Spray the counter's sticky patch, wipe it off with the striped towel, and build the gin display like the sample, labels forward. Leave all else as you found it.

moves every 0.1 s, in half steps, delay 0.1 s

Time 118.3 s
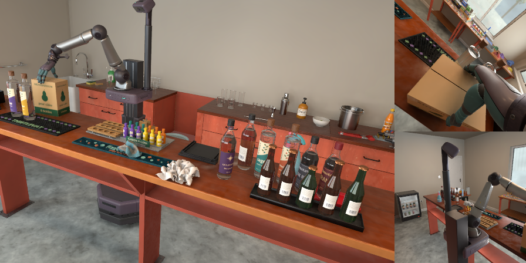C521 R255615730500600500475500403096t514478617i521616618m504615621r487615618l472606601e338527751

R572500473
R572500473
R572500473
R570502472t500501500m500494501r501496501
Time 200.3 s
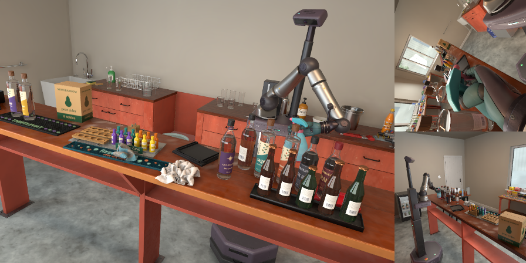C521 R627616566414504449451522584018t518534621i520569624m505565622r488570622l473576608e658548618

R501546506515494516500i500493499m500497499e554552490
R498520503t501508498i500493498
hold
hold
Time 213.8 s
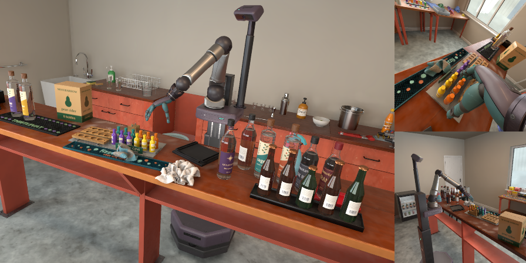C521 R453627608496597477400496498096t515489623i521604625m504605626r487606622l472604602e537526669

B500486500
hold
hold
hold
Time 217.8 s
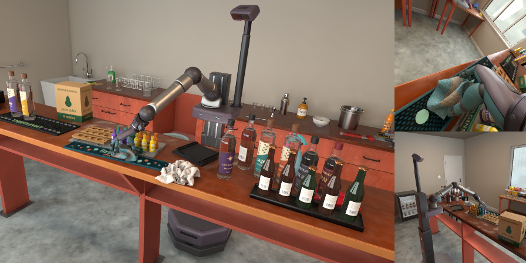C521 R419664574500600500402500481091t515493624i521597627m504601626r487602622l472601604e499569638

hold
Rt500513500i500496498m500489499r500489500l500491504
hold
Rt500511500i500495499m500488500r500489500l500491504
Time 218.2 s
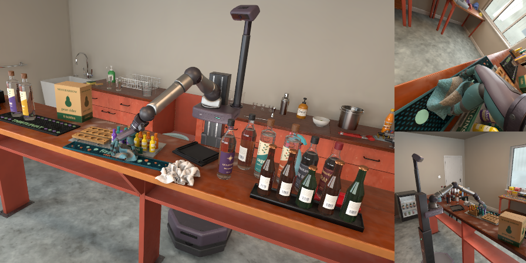C521 R419664574500600500402500481076t515502625i521593626m504593625r487594622l472594607e499569638

Rt500510499i500492499m500488500r500489500l500491502
Rt500512500i500488500m500488500r500489500l500485501
Rt500512500m500488500r500489500
Rt500511500i500488500m500488500r500488500l500490500
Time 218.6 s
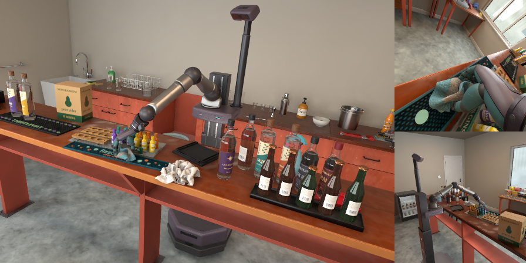C521 R419664574500600500402500482051t515514624i521582625m504579625r487581622l473579609e499569638

Rt500509500i500488500m500488500r500488500l500489500
Rt500509500i500488500m500488500r500488500l500488500
Rt500509500i500488500m500488500r500487500l500489500
Rt500510500i500488500m500489500r500489500l500495500
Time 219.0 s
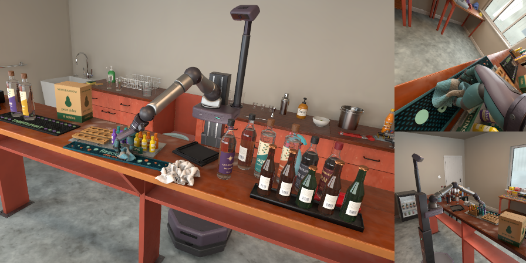C521 R419664574500600500402500481028t515524625i521568626m504566626r487566622l473566609e499569638

Rt500511500i500494500m500494500r500494499l500495500
Rt500506499i500494499m500495499r500496499l500496500
Rt500508498i500495499m500495498r500493499l500492500
Rt501518494i500488497m500491497r500492500l500493500
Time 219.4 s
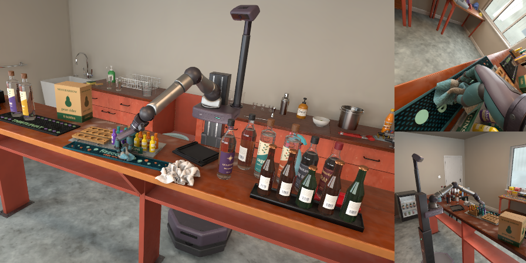C521 R419664574500600500402500481019t516527625i521562626m504562626r487559622l473560610e499569638

Rt502529490i500484495m501489496
R502488501t502530488i499484494m501489496
R500470503
R500442503t502528489i499485494l500499500
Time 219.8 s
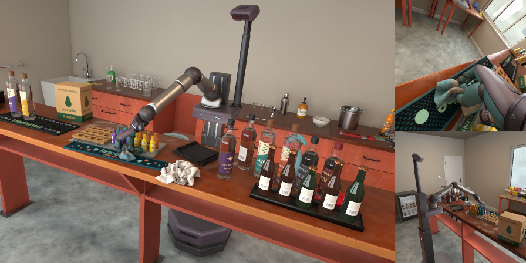C521 R419663574500600500402500481012t516532624i520559625m504559626r487555622l473555609e499568638

R500416503t502528489r500497499
R500408503m500490496l500498500
R500416503t501525491i499486495
R500440503t501523492i499487496r501497499
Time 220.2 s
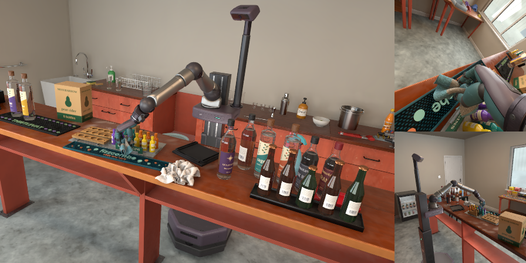C521 R419649574500600500402500482012t516532624i521559625m503559626r487554622l473554609e501561642

R502464501t501521493i500488496m501491497
Rt500519494i500489496m501492497r501497499l500499500
Rt500517495i500490497
Rt499514496i499492497m501493497
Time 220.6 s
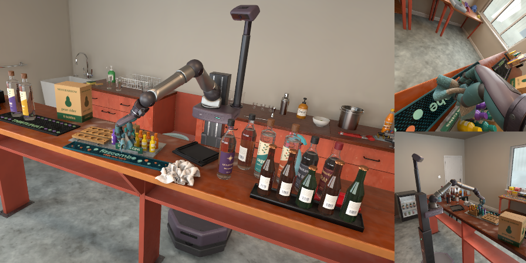C521 R419645574500600500402500481013t517530625i521558626m503558626r487553622l473553610e501559643

Rt499512497i500493498m501494498
Rt499511497i500494498
hold
hold
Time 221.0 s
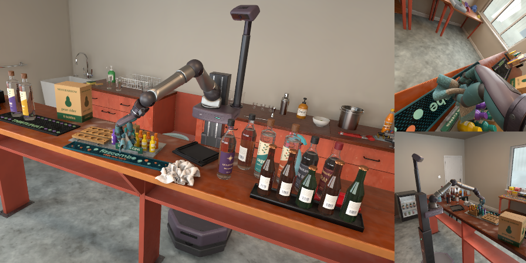C521 R419645574500600500402500481014t517529625i522558626m504558627r487553622l473552609e501559643

Rt499510498m500495498
hold
hold
Ri499495499r500498500
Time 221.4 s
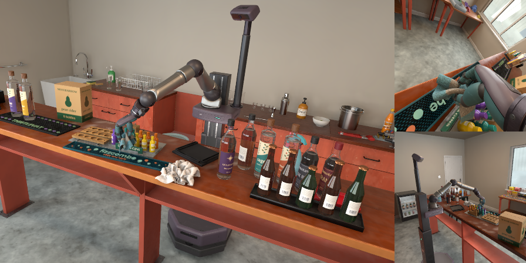C521 R419645574500600500402500482014t517529625i522558626m504558627r487552622l473552609e501559643

Rt498509498
hold
Rt498508498r500498499l500499500
Rr500498499
Rt498507499i500496499
hold
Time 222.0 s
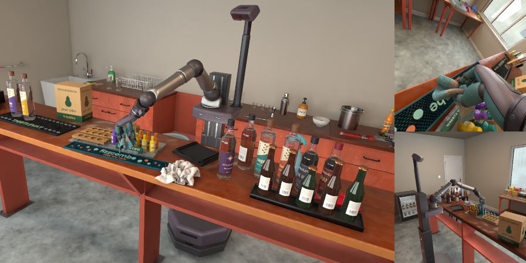C521 R419645574500600500402500482015t517528626i521558626m504558627r487551622l473552609e501559643

hold
Rr501498499
Rl500499500
R501484506
R501462508500498500500
R504428515r500498500e501462528
R506398522500496500500
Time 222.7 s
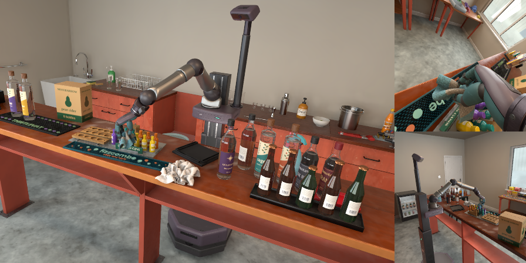C521 R419641575500600500402500481015t517528626i521558626m504558627r488551622l473551609e501556645

R508378533499494502500
R512372544500490500500r500498499
R516388556500488500500
R520410564500488500500
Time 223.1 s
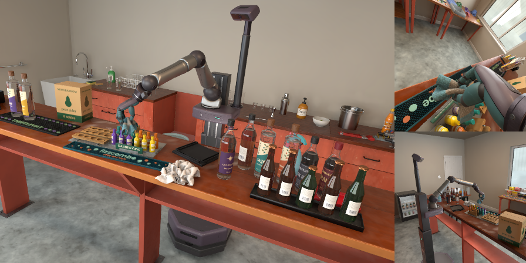C521 R420621581500600500403500476015t517528626i521558626m504558627r487550622l473551609e504544654

R520462567500488500500
R518516563500488500500m500496499
R514552552500490500500
R512562538501492498500
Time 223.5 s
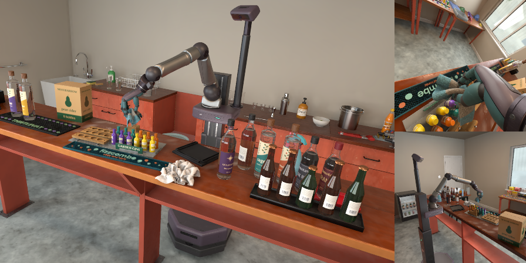C521 R423619591500600500405500470015t518528626i521559626m503557627r487550622l473551609e507536662

R507546525
R505526514m501496498
hold
hold
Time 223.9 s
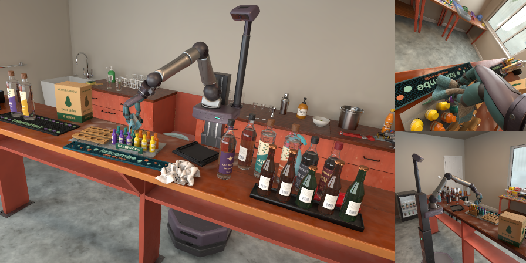C521 R424625594501600500405501468015t518528626i521558626m504557627r487550622l473551609e507536662

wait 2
B500498500
B499488500
B499473500
B499458500
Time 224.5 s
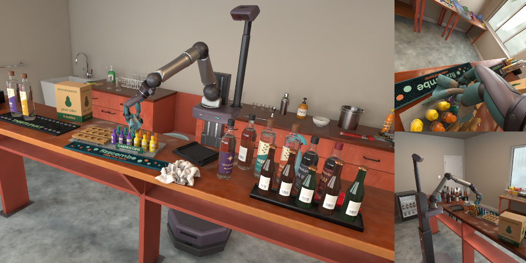C521 R423625594500600500405500468015t518528626i521558626m504557627r487550622l473551609e502536664

B498447500
B498440500
B498437500
R503498502499498502500 B498439500
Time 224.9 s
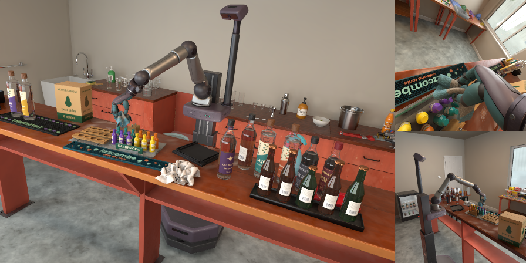C521 R401625604501600500405501468015t518528626i521558626m504557627r487550622l473551609e481536674

B498446500
B499456500
B499468500
R507498498 B499483500
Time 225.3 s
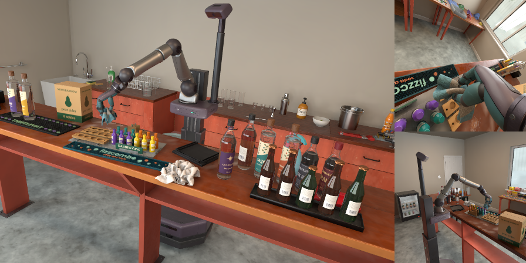C521 R381626613500600500405500468015t518528626i521558626m504557627r487550622l473551609e463536682

hold
hold
hold
hold
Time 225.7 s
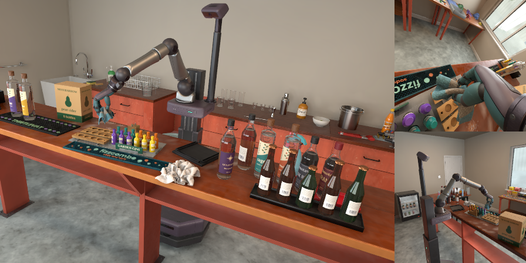C521 R380625613500600500405500467015t518528626i521558626m504557627r487550622l473551609e462536682

hold
hold
hold
hold
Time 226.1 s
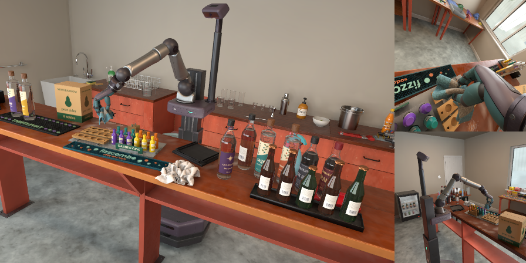C521 R379626614500600500405500468015t518528626i521558626m504557627r487550622l473551609e462536682

hold
hold
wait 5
R502504524500490500500
R505508551500478500500
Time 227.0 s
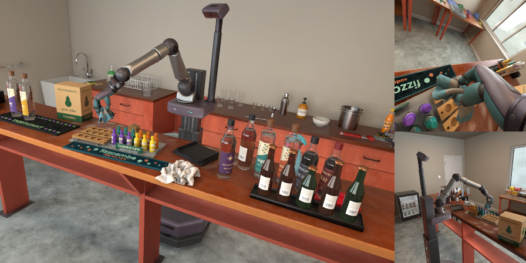C521 R380626614500600500406500467015t518528626i521558626m504557627r487550622l473551609e462536683

R508516590500462500500
R512524618500450500500
R514536629500444500500r500498500
R515548628500442500500e438476631
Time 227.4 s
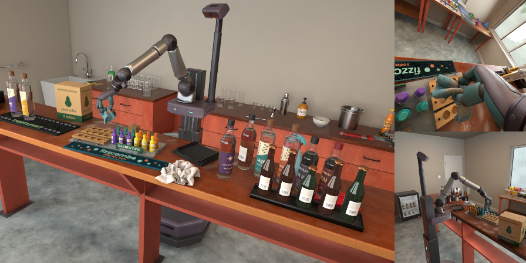C521 R381630630500600500416500445014t518528626i521558626m504557626r487550622l473551609e457529698

R516562621500444500500e428494628
R515574618500446500500e418512628
R513584614500448500500e405532636
R511590610499450502500e399550644
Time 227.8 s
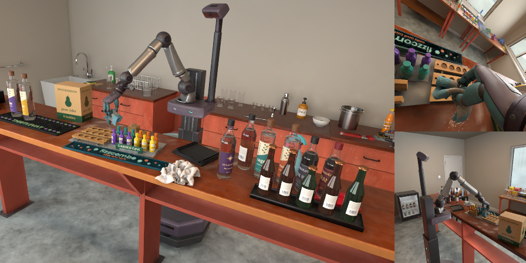C521 R384641650500600501437501422014t518528626i521558626m504556626r487549622l473551609e444530719

R510584592497458500500
R507572565497470500500
R504550538
R504528518500492500500
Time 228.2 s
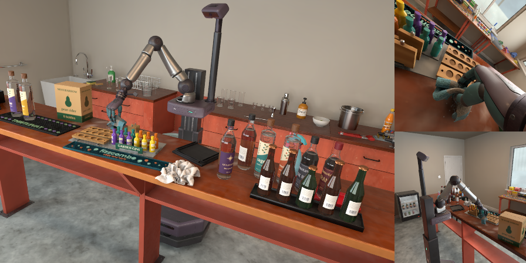C521 R385654662500600500453500412014t518528626i521558626m504556626r487549622l473551609e431539737

hold
hold
hold
hold
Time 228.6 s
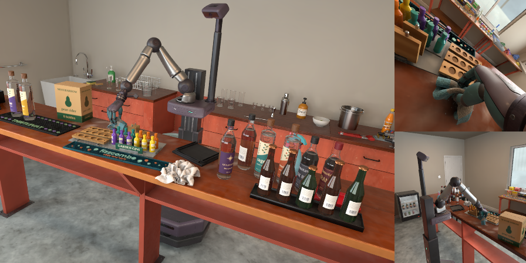C521 R385656663500600500454500411014t518528626i521558626m504556626r487549622l473551609e430540738

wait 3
R502512501t498512497i500493498m500495498
R502526501t498520494i499489496m500493497
R502542501t500528490i499485494m500491496
R502548501t500529489i499485494
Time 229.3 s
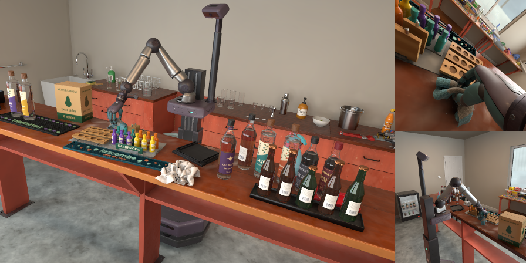C521 R385659663500600500454500411011t518530625i521557626m504555626r487549622l473551609e428542738

R502548501
R502540501
R502526501t500527490
R502514501
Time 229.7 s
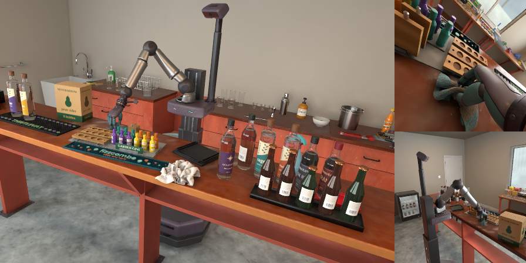C521 R385666663500600500454500411009t518531625i521557626m503555626r487548622l473551609e423547737

hold
hold
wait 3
R496502505
R475504514
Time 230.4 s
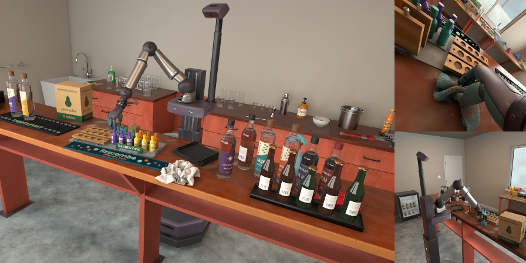C521 R385666663500600500454500411009t518531625i521557626m503555626r487548622l473551609e423547737

R447504525
R417504538
R400504545
R389504550
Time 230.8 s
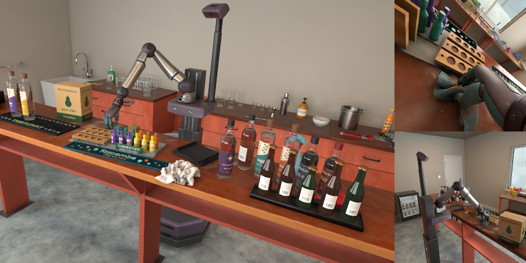C521 R374667667500600500455500411009t518531625i521557626m503555626r487548622l473551609e420551741

R396504550
R440504545
R495504534
R553504509
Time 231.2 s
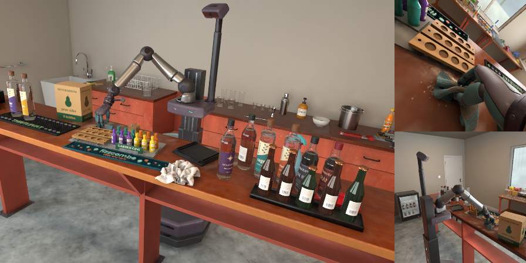C521 R362667674500600500454500411009t518531625i521557626m503555626r487548622l473551609e418556747

R591504485
R612504463
R615504458
R595504478
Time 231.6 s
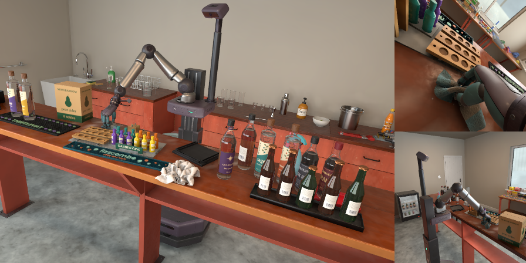C521 R376667670499600500454500411009t518531625i521557626m503555626r487548622l473551609e422550744

R565504506
R507504528
R452504542
R410506548
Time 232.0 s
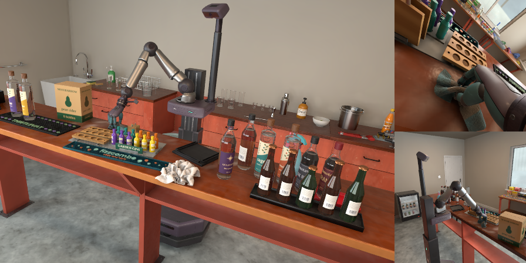C521 R381667672499600500455500411009t518531625i521557626m503555626r487548622l473551609e423549746

R392506549
R387504546
R384504539
R382504525
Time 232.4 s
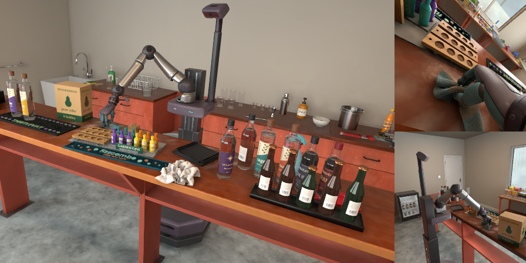C521 R363667679500600500455500411009t518531625i521557626m503554625r487548622l473551609e419556751

R384506516
R405506527
R437506553
R482504581m501492497
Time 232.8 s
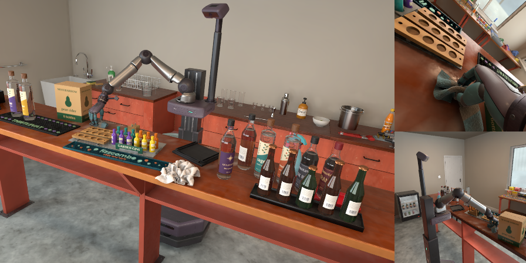C521 R347667683500600500455500411009t518531625i521557626m503555625r487548622l473551609e414564751

R519504599
R558506583
R587506554l500499500
R606506511
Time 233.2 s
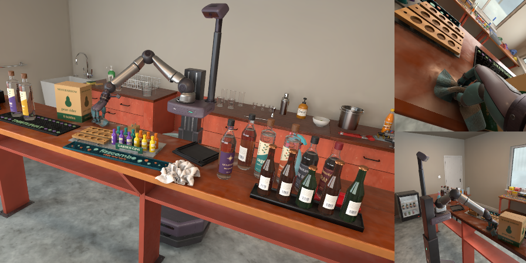C521 R352667696499600500454499411009t518531625i521557626m504555626r487549622l473550610e419562762

R617506482
R620506464
R621506457
R622506456
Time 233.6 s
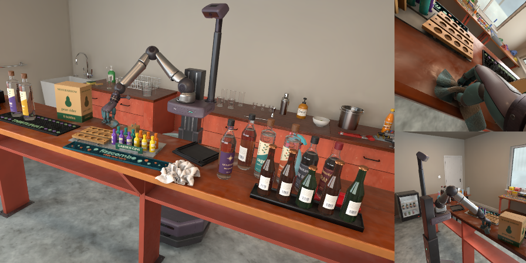C521 R370667692499600500454499411009t518531625i521557626m504554626r487549622l473550609e425554763

R623504454
R623504454
R622506453
R618506448
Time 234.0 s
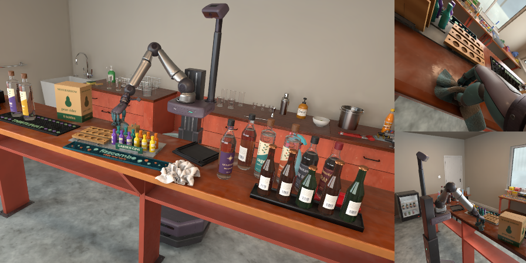C521 R389667685499600500454499411009t518531625i521557626m504554626r487548622l473550609e429547758

R614506440
R610504432
R603506427
R594506430
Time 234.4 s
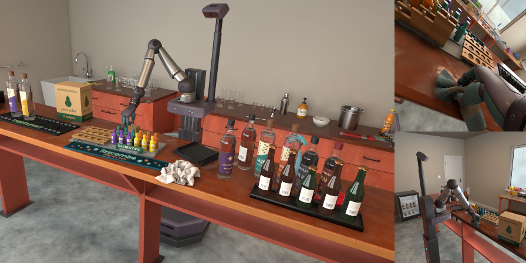C521 R406667675499600500454500411009t518531625i521557626m504554626r487548622l473550609e430542747

R581504438
R556504457
R534504478
hold
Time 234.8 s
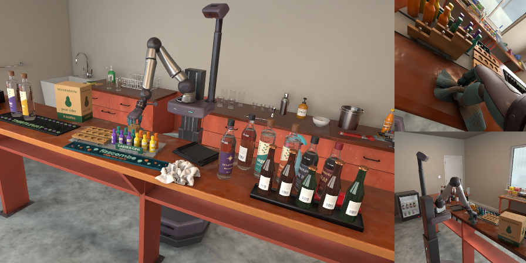C521 R416667666499600500454500411009t518531625i521557626m504554626r487548622l473550609e430540737

hold
hold
R501506498
R478506489
R450506480
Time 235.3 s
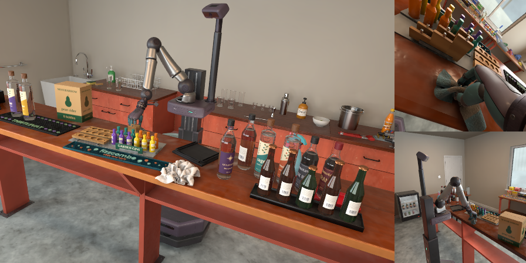C521 R416667666500600500454500411009t518531625i521557626m504554626r487548622l473550609e430540736

R418506470
R399506465
R388506470
R384506479
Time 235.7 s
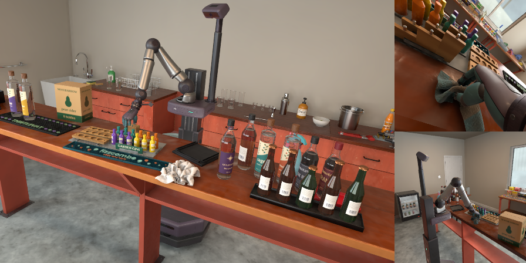C521 R404667661500600500455500411009t518531625i521557626m504554625r487548622l473550609e427543734

R380506498
R381506514
R381506530
R383506541
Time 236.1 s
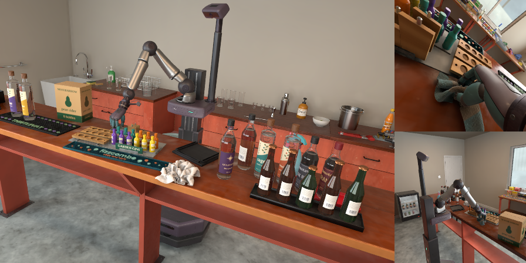C521 R385667660500600500455500411009t518531625i521557626m504554625r487548622l473550609e422548735

R385506545
R386506547
R387506546
R385506545
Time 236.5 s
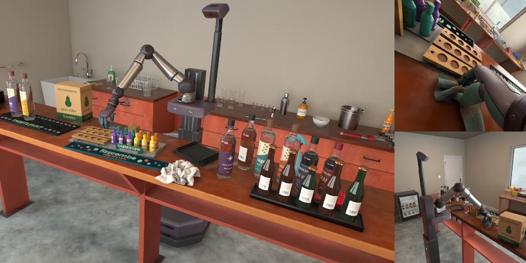C521 R366667667500600500455500411009t518531625i521557626m504554626r487548622l473550609e417555741

R384506539
R387506539
R411506546
R449506556
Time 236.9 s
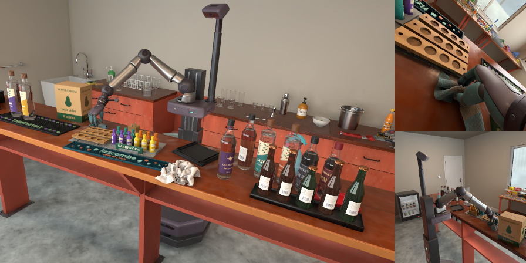C521 R348667673500600500455500411009t518531625i521557626m504554626r487548622l473550609e412564743

R509506549
R563506529
R600506502
R617506482
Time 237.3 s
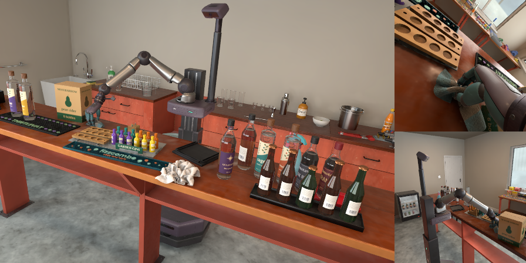C521 R348667679500600500454499411009t518531625i521557626m504554626r487549622l473550609e415561748

R621506467
R621506460
R620506454
R622506453
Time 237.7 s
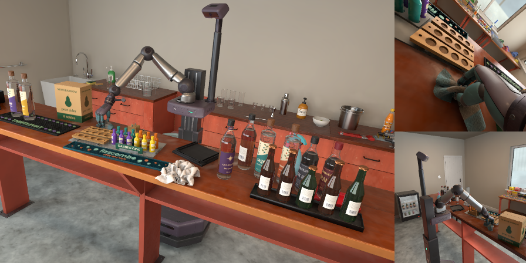C521 R366667674499600500454499411009t518531625i521557626m504554626r487549622l473550609e420553746

R620506454
R621506457
R622506463
R623506471
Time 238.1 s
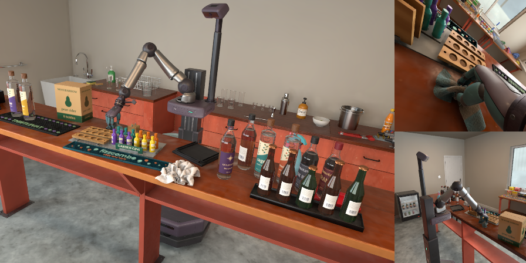C521 R385667667499600500454499411009t518531625i521557626m504554626r487549622l473550609e424547740

R615506478
R602506483
R572506491
hold
